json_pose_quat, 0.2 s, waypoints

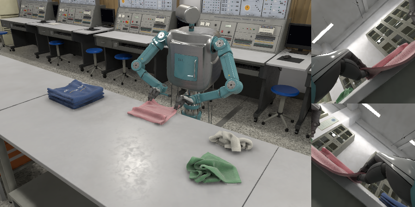R 447 -98 831, 87 14 -47, 46 7 88, 0, tips 15 38 125, 22 49 125, 6 50 125. L 455 121 830, 87 -11 -47, -47 6 -88, 0, tips 16 -39 125, 21 -50 125, 6 -48 125. Base. Camera 1808 939 1598, -73 -53 -42, -59 81 0
{"right": {"position": [0.447, -0.098, 0.831], "rotation": [0.335, 0.559, 0.649, 0.393], "gripper": 0.000, "thumb": [0.015, 0.038, 0.125], "index": [0.022, 0.049, 0.125], "middle": [0.006, 0.050, 0.125]}, "left": {"position": [0.455, 0.121, 0.830], "rotation": [0.339, -0.567, 0.644, -0.387], "gripper": 0.000, "thumb": [0.016, -0.039, 0.125], "index": [0.021, -0.050, 0.125], "middle": [0.006, -0.048, 0.125]}, "base": [0.000, 0.000, 0.000]}

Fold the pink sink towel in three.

{"right": {"thumb": [0.020, 0.076, 0.106], "index": [0.018, 0.024, 0.112], "middle": [0.005, 0.038, 0.118]}, "left": {"thumb": [0.019, -0.074, 0.105], "index": [0.018, -0.025, 0.112], "middle": [0.005, -0.038, 0.118]}, "base": [-0.001, 0.000, 0.000]}
